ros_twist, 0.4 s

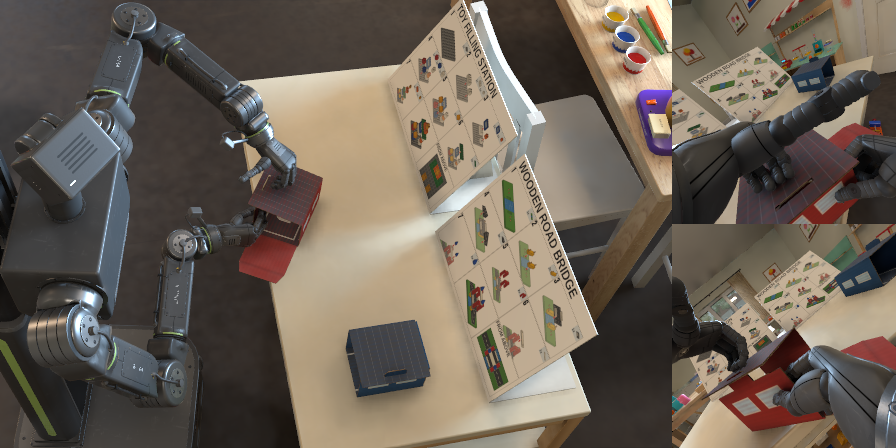R 372 238 53, 40 90 -16, 91 -41 -4, 0, tips 12 36 104, 19 44 105, 5 44 105, -9 36 47, -18 35 43. L 414 264 101, -1 -24 -97, -90 42 -9, 19, tips 103 -1 27, 17 -32 94, 4 -33 92, -8 -32 89, -22 -36 83. Base. Camera 437 -871 1680, 6 55 -83, 100 0 7

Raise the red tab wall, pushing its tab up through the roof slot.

right_twist: {linear: {x: -0.006, y: 0.002, z: 0.001}, angular: {x: -0.04, y: -0.13, z: 0.00}}
right_gripper: {position: 0.000}
right_thumb: {thumb_x: 0.000, thumb_y: 0.000, thumb_z: 0.000}
right_index: {index_x: 0.000, index_y: 0.000, index_z: 0.000}
right_middle: {middle_x: 0.000, middle_y: 0.000, middle_z: 0.000}
right_ring: {ring_x: 0.000, ring_y: 0.000, ring_z: 0.000}
right_little: {little_x: 0.000, little_y: 0.000, little_z: 0.000}
left_twist: {linear: {x: -0.012, y: 0.005, z: -0.014}, angular: {x: 0.00, y: 0.00, z: 0.28}}
left_gripper: {position: 0.019}
left_thumb: {thumb_x: 0.000, thumb_y: 0.000, thumb_z: 0.000}
left_index: {index_x: 0.000, index_y: 0.000, index_z: 0.000}
left_middle: {middle_x: 0.000, middle_y: 0.000, middle_z: 0.000}
left_ring: {ring_x: 0.000, ring_y: 0.000, ring_z: 0.000}
left_little: {little_x: 0.000, little_y: 0.000, little_z: 0.000}
cmd_vel: {linear: {x: 0.000, y: 0.000}, angular: {z: 0.000}}
